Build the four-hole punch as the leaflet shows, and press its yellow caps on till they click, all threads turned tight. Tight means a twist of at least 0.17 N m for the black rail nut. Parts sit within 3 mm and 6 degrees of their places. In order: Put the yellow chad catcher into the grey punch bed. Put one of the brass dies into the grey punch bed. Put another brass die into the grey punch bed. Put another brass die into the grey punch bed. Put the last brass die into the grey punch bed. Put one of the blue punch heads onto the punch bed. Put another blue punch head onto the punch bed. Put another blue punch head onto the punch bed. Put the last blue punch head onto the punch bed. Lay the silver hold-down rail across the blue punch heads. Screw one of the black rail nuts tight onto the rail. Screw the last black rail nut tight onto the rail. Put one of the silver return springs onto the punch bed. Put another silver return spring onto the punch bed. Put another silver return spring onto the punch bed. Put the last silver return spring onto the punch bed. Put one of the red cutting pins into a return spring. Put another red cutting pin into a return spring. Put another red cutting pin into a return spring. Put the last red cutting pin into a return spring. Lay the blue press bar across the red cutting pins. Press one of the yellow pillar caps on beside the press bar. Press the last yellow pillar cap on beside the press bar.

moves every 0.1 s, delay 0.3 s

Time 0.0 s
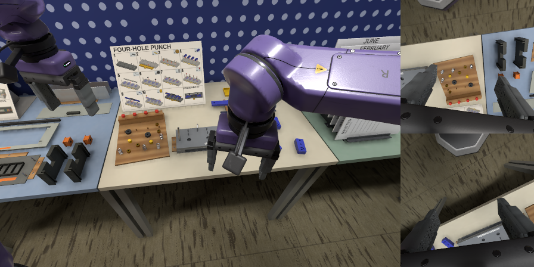C546 R517587303500600500402500520094e591527264 L423573336500600500402500520094e458507261 E511547

hold
R500498500 L500498500
R500492500e500492500 L500492500e500492500
R500484500e500484500 L500484500e500484500
R500475500e500476500 L500476500e500476500
R500469499e500473499 L500469499e499473499
R500468499e500472499 L500468499e499473499
R500471500e500473499 L500470500e499473499
R500473500e500473499 L500473500e500474500
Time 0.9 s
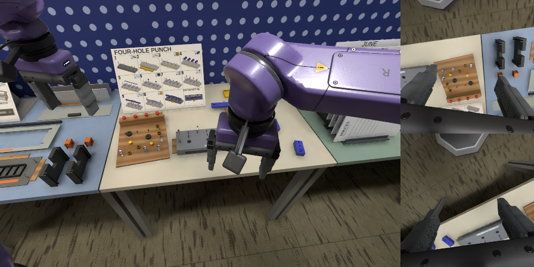C546 R517586303500600500402500520094e591525264 L423572336500600500402500520094e458506260 E511547

R500474500e500474500 L500474500e500474500
R500474500e500474500 L500474500e500474500
R500475500e500474500 L500474500e500474500
R500475500e500474500 L500475500e500474500
R500476500e500474501 L500476500e501474501
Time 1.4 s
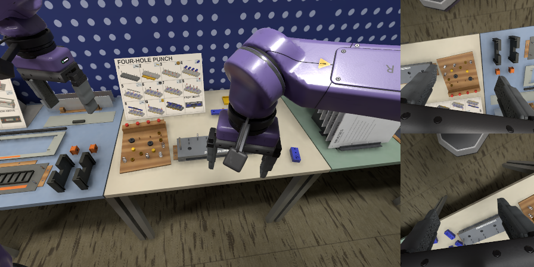C546 R517585303500600500402500520094e591526263 L423571336500600500402500520094e458507260 E511547

R500480500e501475502 L500480500e502474501
R500487500e501483502 L500487500e501481501
hold
hold
hold
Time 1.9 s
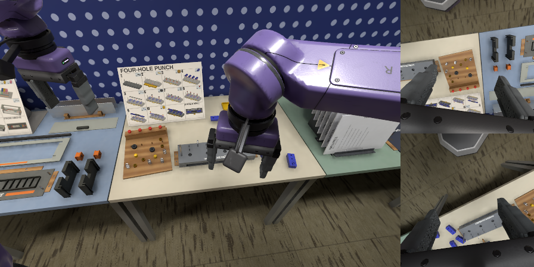C546 R517586303500600500402500520094e591526264 L423572336500600500402500520094e458507261 E511547

hold
hold
B500500498
B500500488
B500500470
L502499500 B500500452
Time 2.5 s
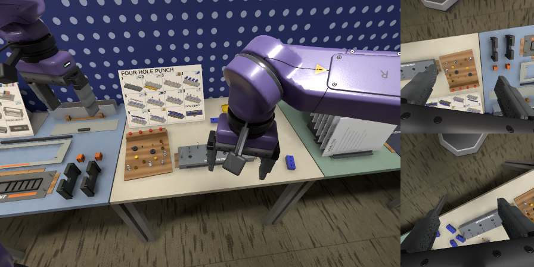C546 R517587303500600500402500520094e591527264 L423573336500600500402500520094e458507261 E511547

R503500500 L504499500 B500500441
B500500438
L502499500 B500500442
R500499499 B500500455
R498499499 B500500474
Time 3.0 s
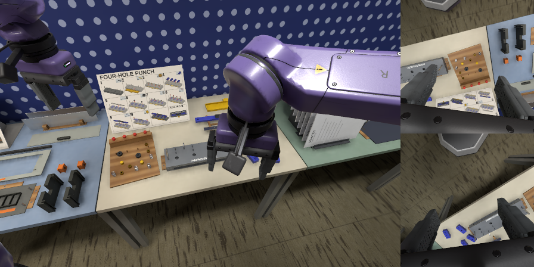C546 R517587303500600500402500520094e592527264 L424573336500600500402500520094e459507260 E511547

L497501499 B503500492
R497500500 L496501499 B511500500
B522500502
L500501504 B534500501
B545500500
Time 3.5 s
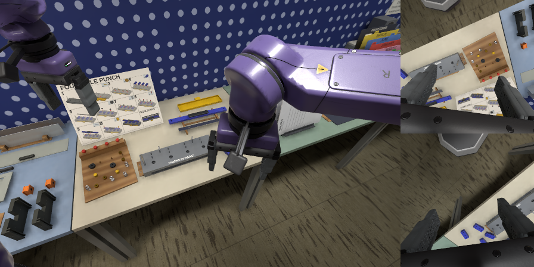C546 R517587303500600500402500520094e591527264 L424572337500600500402500520094e458507261 E511547

B555500500
B562500500
B566500500
B568500500
B568500500
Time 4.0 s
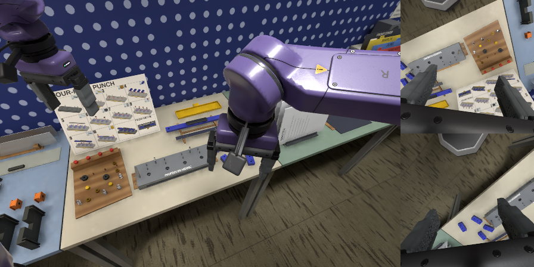C546 R517587303500600500402500520094e591527265 L423572336500600500402500520094e458507261 E511547

B566500499
B561500499
B554500500
B546500500
B536500500
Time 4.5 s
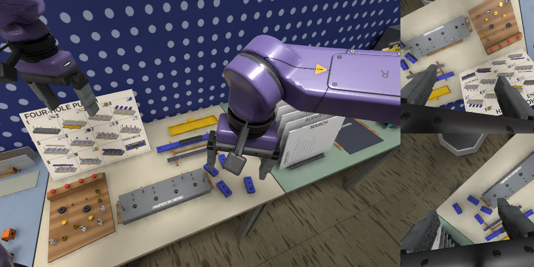C546 R517587303500600500402500520094e592527267 L423573336500600500402500520094e459507263 E511547

B524500500
B511500500
B502500505
B499500517
B499500532
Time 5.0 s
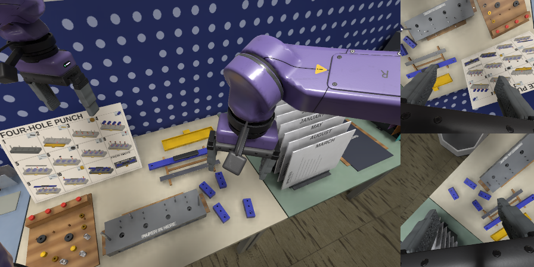C546 R517587303500600500402500520094e591527263 L423573336500600499402500520094e458507259 E511547

R498500501 L498500500 B500500546
B500500557
L498501501 B500500566
L498500499 B500500573
B500500577
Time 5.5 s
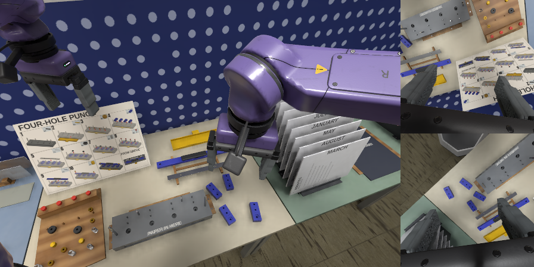C546 R517587303500600500402500520094e590527267 L423572336500600500402500520094e457507260 E511547

R499499498 B500500578
B500500576
B500500571
B500500563
B500500552
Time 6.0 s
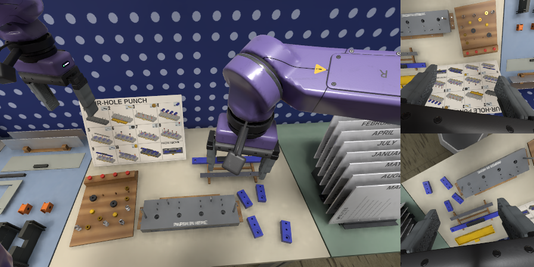C546 R517587303500600500402500520094e591527264 L423573336500600500402500520094e458507261 E511547

B500500540
B500500526
R502500500 L502500500 B500500512
R503500500 L503500501
hold
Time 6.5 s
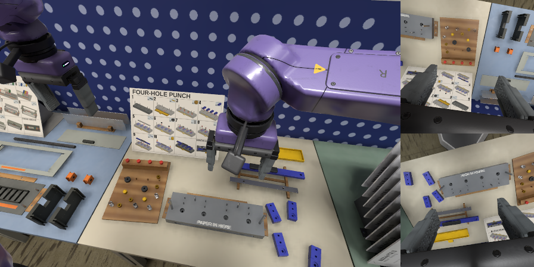C546 R517587303500600500402500520094e592527264 L423573336500600500402500520094e458507260 E511547

hold
hold
hold
R499500500
hold
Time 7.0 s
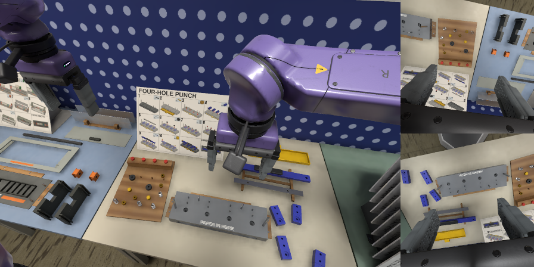C546 R517587303500600500402500520094e591527264 L423573336500600500402500520094e458507260 E511547

hold
E499501
E487513
E467531
E453545
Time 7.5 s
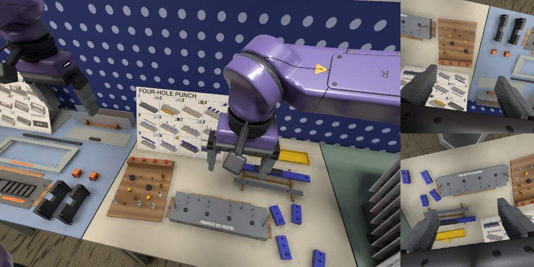C546 R517587303500600500402500520094e591527264 L423573336500600500402500520094e458507261 E511547

E456541
hold
hold
hold
hold
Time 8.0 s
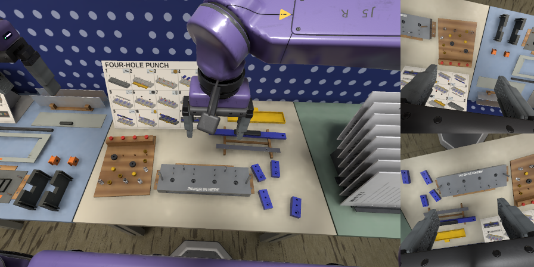C555 R504583308500600500400500503094e584524282 L406569324500600500400500503094e453504256 E502556

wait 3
R503501504
R514504518501500501500
R535510541502500502500
R562520563502501503500
R590533576502501502500
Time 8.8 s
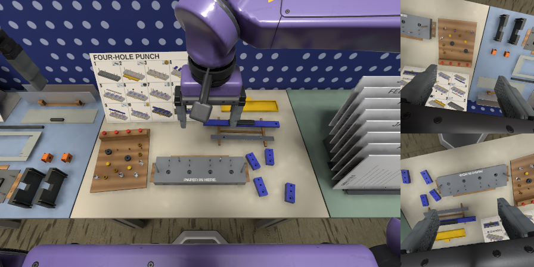C557 R503583309500600500400500500094e583523284 L404569322500600500400500500094e453503255 E500557

R610546573501500500500
R615554558500499498500
R603553537498499497500
R574541519
R541524507499500497500
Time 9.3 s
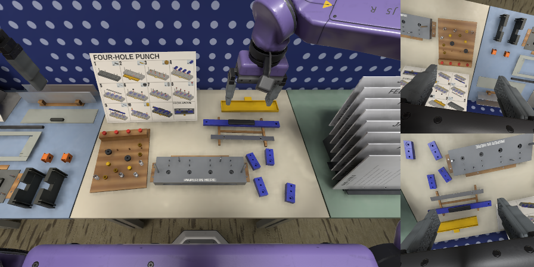C557 R534595335497600502400497501094e599533282 L404569322500600500400500500094e452503254 E500557

R516509502
hold
hold
hold
hold
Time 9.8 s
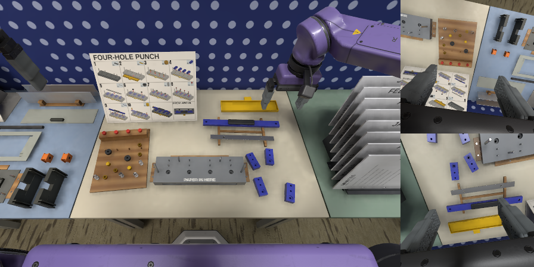C557 R559608342500600500400500500094e611542277 L404569322500600500400500500094e453503255 E500557

R500500501
R500501503502501500500
R501503508504503499500
R503504513507505498500
R504506519510507498500
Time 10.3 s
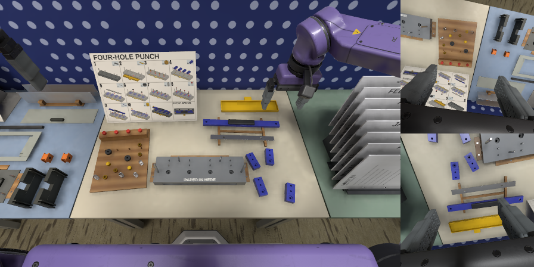C557 R559608342500600500400500500094e611542277 L404569322500600500400500500094e452503255 E500557

R504506525513509498500
R504507530516511499500
R503506535519512500500
R501504539522513502500e499503503
R498502542524514504500e498503504
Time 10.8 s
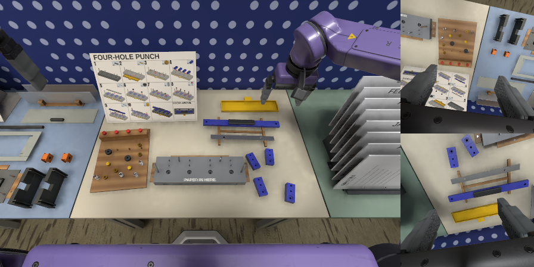C557 R560610350503599513400502510094e611542278 L404569322500600500400500500094e453503255 E500557

R495500544526513507500e498503504
R490498544527512510500e499506505
R484495543528510514500e500508505
R478493540527508517500e500509505
R471491536526504521500e500509505
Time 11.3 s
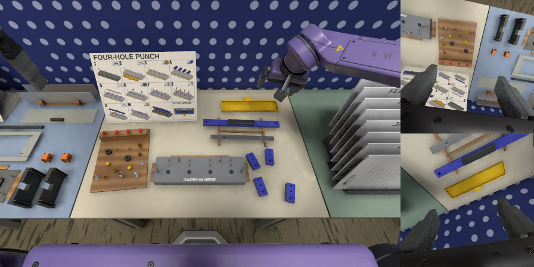C557 R560612367505590543404491528094e610544280 L404569322500600500400500500094e453503255 E500557

R463488531524500525500e500509505
R456485525522495528500e500510505
R449480519519490530500e499510506
R443474512517483530500e498509506
R439468504515476528500e497507506
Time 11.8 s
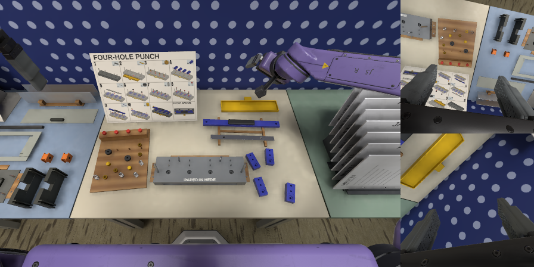C557 R547608384484564575417450524094e609548283 L404569322500600500400500500094e453503255 E500557

R438467493511470523500e497506506
R442473481506466517500e496507507
R449485470500464510500e496505506
R461502463493464502500e495506507
R475517458487466494500e495506507
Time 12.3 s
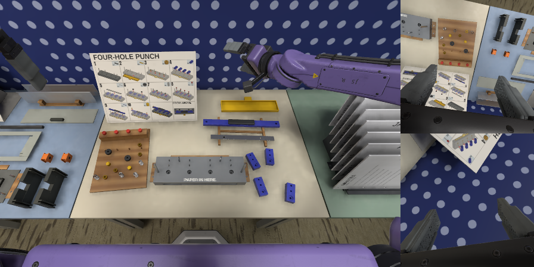C557 R525597386444537574438422491094e608550285 L404569322500600500400500500094e453503255 E500557

R490531457483470486500e495506507
R506541460481475480500e495504506
R520546465480481474500e494504507
R533548472480487470500e494503506
R544546479482492466500e494503506
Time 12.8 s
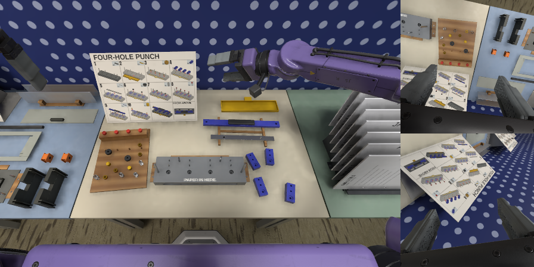C557 R512601371418546534445421474094e606552288 L404569322500600500400500500094e453503255 E500557

R553542486484497465500e494503506
R557535493487501464500e493501506
R559529497490504466500e495503505
R557521501493506467500e494501505
R554515503495507470500e495501504
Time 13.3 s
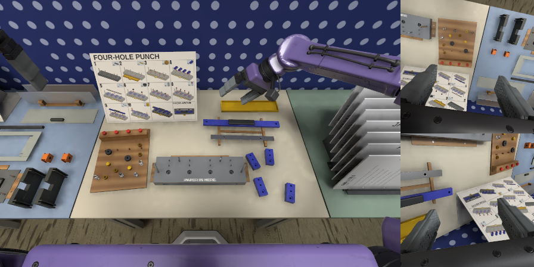C557 R528620360444583505418446483094e604554290 L404569322500600500400500500094e453503255 E500557

R548509505497507474500e495501504
R542505505499507478500e497501503
R533502505500506482500e498502502
R524501504500505487500e497499502
R515500503500503492500e497499502
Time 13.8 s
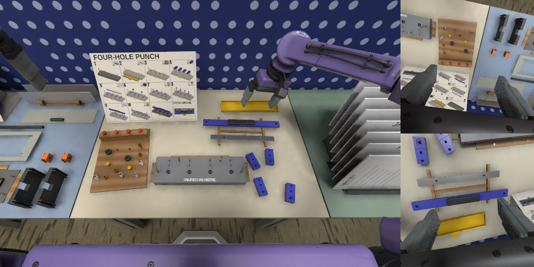C557 R550628361484599499401484495094e602555292 L404569322500600500400500500094e453503255 E500557

Re499500501
R503499500500500498500
hold
hold
hold
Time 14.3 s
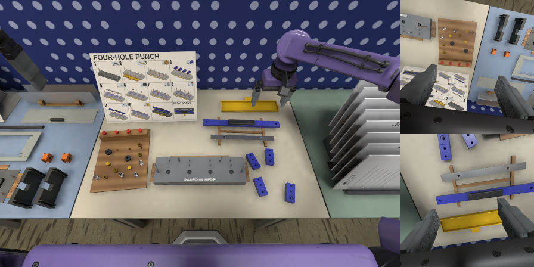C557 R559628362499600500400499500094e602555292 L404569322500600500400500500094e453503255 E500557

R500507506
R499515514500500500460
R500528526500500500460
R499537535500500500464
R500544541
R499544541501500500500e460538524
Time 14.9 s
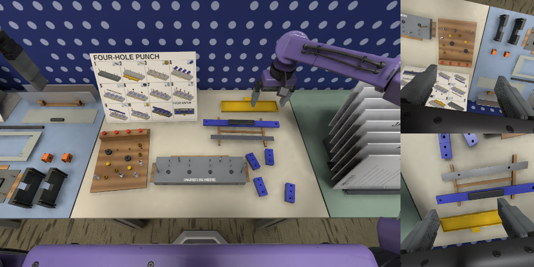C557 R559630364500600500400500500082e600556294 L404569322500600500400500500094e453503255 E500557

R500537534
R500527524
R500515514
hold
hold
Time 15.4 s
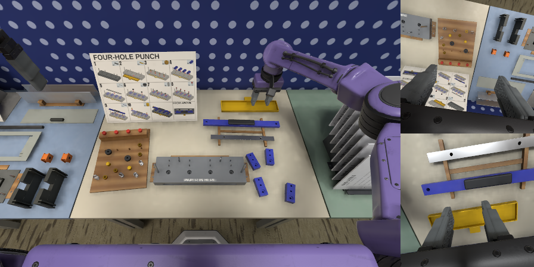C557 R559647379500600499400500500046e585569303 L404569322500600500400500500094e453503254 E500557

hold
hold
B504500500
B516500500
B532500500
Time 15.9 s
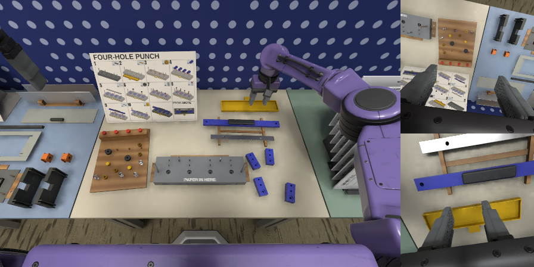C557 R559650383500600500400500500046e581573305 L404569322500600500400500500094e453503255 E500557

B545500500
B553500500
B555500500
B549500500
B537500500
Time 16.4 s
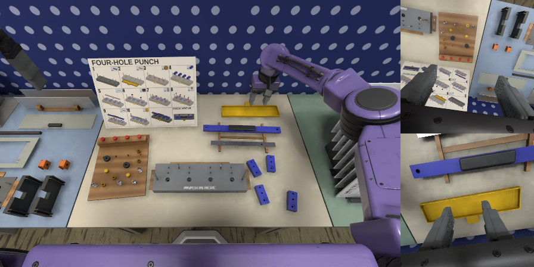C556 R559650384500600501400500500046e581573307 L404568323500600501400500500094e453503256 E500557

B520500500
hold
hold
hold
hold
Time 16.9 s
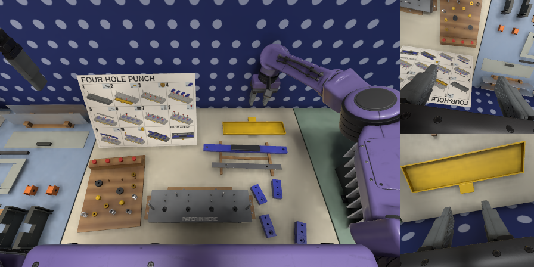C557 R559651382500600499400500500046e581573303 L404569322500600499400500500094e453503253 E500557

hold
hold
hold
hold
R500500499 L500500498
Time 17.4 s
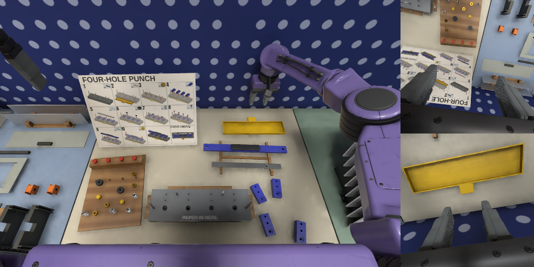C557 R559650383500600500400500500046e581573305 L404569322500600500400500500094e453503255 E500557

R500505500e500505500 L500505500e500505500
R500514501e500513500 L500513501e500513500
R500523500e500521500 L500522501e500521500
R500530500e499527500 L500530500e500526501
R500531500e499529500 L500532500e500527501
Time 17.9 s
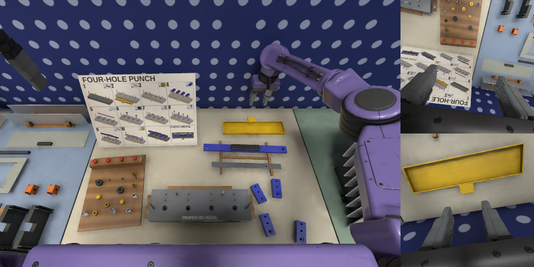C557 R559651383500600500400500500046e581573305 L404569322500600500400500500094e453503255 E500557

R500530500e499529500 L500531500e500527501
R500527500e500527500 L500527500e500526500
R500525500e500525500 L500525500e500526500
R500524500e500525500 L500524499e500526500
R500521500e501524500 L500521500e500526499
